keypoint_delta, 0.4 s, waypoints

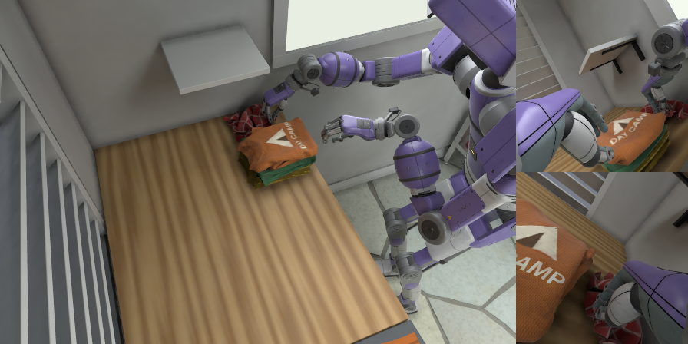R 47 963 1016, -13 99 -3, -95 -13 -27, 0, tips 14 44 124, 22 53 126, 5 51 126, -13 47 122. L 223 874 839, -58 80 17, 81 59 -2, 24, tips 15 -28 125, 21 -66 125, 4 -66 125, -12 -66 122. Base. Camera 1823, 0 78 62, 100 0 0

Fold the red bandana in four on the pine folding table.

R509488506490500498491498498t508541473i496472484m500486492r500501500 L500500500t500501500i500499500m500500500r500500500 B500500500
